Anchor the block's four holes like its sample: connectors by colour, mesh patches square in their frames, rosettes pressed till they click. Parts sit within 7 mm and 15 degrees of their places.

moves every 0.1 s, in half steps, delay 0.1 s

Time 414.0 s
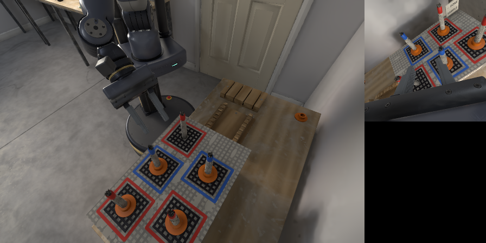C552 R485581312551566444420513441044e453489410

R625502543502464502500
R623520547502464506500
R619534551502464506500
R620538555502466504500
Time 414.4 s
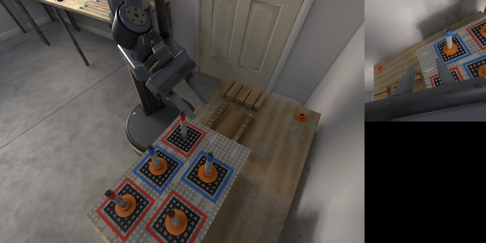C552 R508582320561568458435512425044e459490409

R613542553502470504500
R612546555504472502500
R608548555504472500500
R606548555502474500500
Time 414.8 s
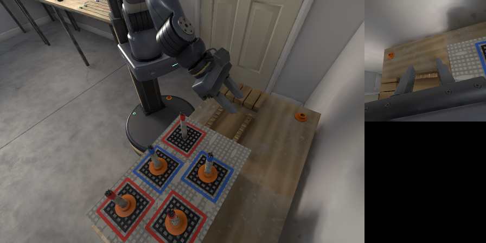C552 R534591332566571475454512412044e470495405

R606548555500478500500
R604548555500480498500
R604550555498482498500
R601552553496482500500
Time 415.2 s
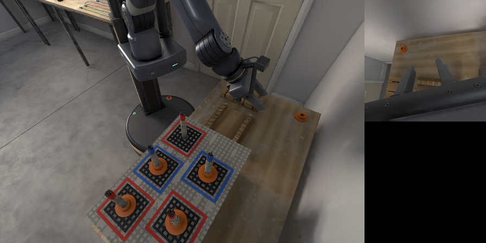C552 R558602343569571488471513405044e484502401

R604552555496482500500
R599552553494486498500
R599554551492488498500
R597558549490488498500
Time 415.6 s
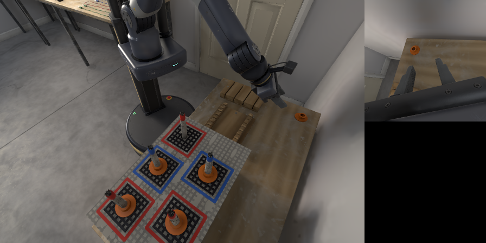C552 R582615355570571495483510402044e499512400

R599564547490488498500
R593566542490492498500
R581568532492494498500
R558560516494498498500
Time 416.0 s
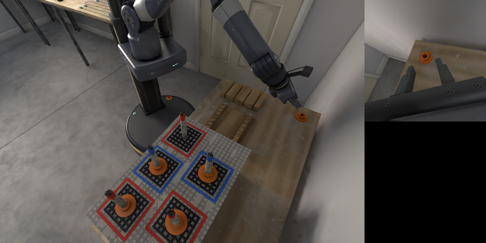C552 R606631366571570496492502400044e518531403

R536546505
R520528499
R508514496500500498500
hold
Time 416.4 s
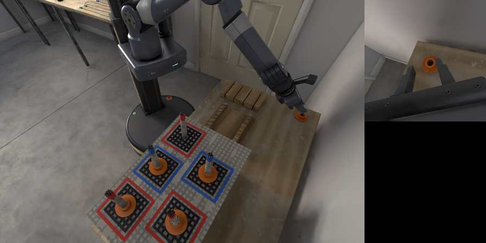C552 R614640368571570495493500400044e522539403

hold
hold
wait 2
R496496500
hold
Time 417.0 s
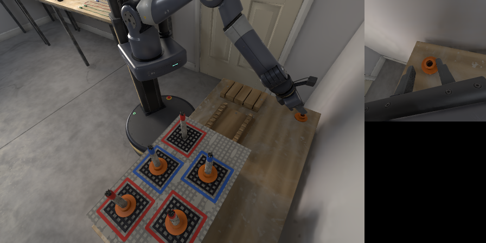C552 R614641367572570495493500400044e522540403

hold
hold
R506514496
R518532492
R524542491
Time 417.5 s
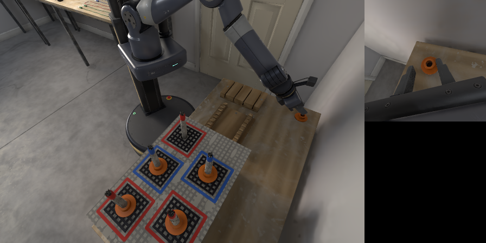C552 R615642367572569495493500400044e523541403

R522538495
R516528498
R510516500500500500500
R504506500
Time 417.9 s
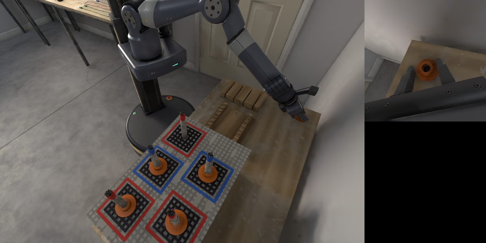C552 R620650365572570495493500400044e526552402

hold
hold
R498496500500500500460
R498498500500500500460
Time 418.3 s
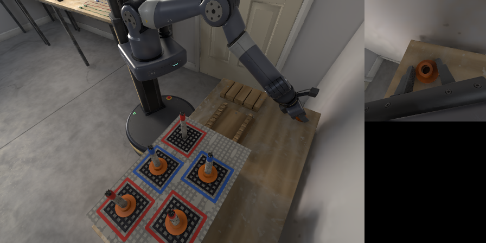C552 R620652365571570495493500400044e526553402

R498498502500500500462
hold
hold
hold
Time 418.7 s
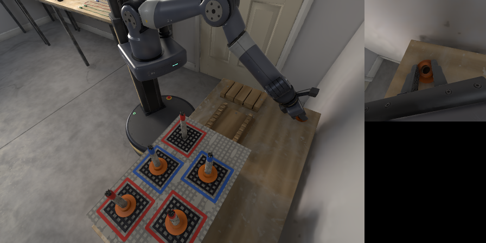C552 R620652365571570495493500400027e526553402

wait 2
R496480500
R492462496500504498500
R472442485502518498500
R447426471504536500500
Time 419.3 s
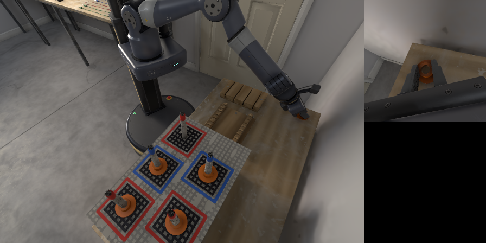C552 R619646365572569493490500401027e525550402

R415418456502560500500
R389424447498578500500
R379432447496578502500
R379440453496572504500
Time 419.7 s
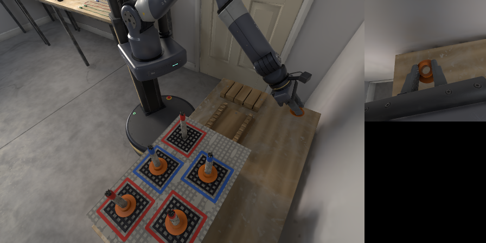C552 R600629355561569461446501416027e518528407

R381446459498566504500
R383444463500562502500
R385442465502560500500
R385442469502556500500
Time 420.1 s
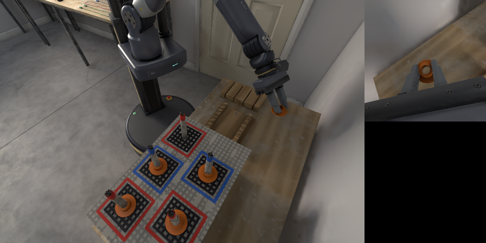C552 R575617346536569437413500451027e509513412

R385442469502554502500
R387440471502552502500
R387440473500550500500
R389440475500548500500
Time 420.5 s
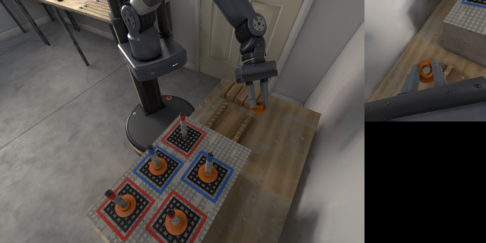C552 R551604340509570429401500488027e499503415

R383436475500550502500
R381432477500550502500
R379432479500550502500
R381434481500548500500
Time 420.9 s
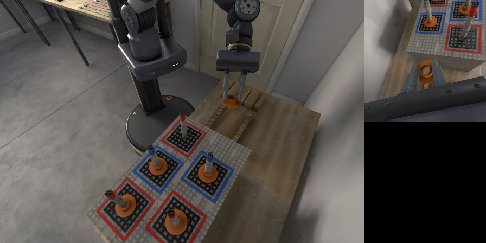C552 R525590335483570431403500524027e488495418

R392438483498544500500
R410446486498536500500
R438462492498524500500
R460474493498516500500
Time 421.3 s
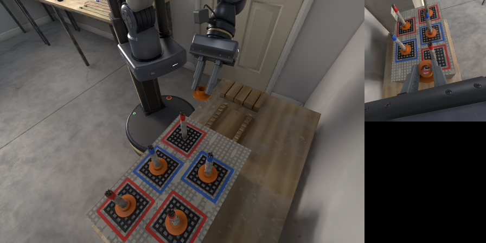C552 R504578332463570439414500552027e479490420

R480486497
hold
hold
hold
hold
